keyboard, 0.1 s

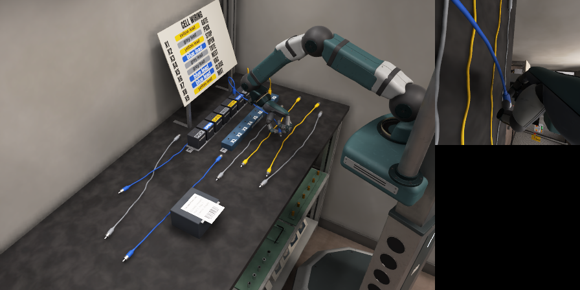R 243 984 1265, 3 74 -67, 100 0 4, 2, tips 19 36 105, 18 61 107, 6 44 68. Base. Camera 1027, 0 63 77, 100 0 0

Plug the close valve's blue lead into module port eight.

> x2 middle 0 0 -2
